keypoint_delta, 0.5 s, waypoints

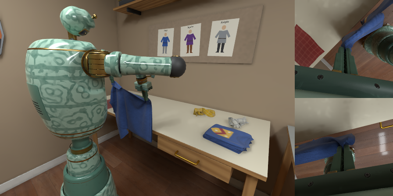R -12 274 895, 17 97 19, 75 0 -67, 3. L -285 196 1135, 17 97 19, -15 22 -96, 3. Base. Camera 1320, 0 29 96, 100 1 0

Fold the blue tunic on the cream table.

R501500502504501496497501502 L501501501500498504498500495 B532500500
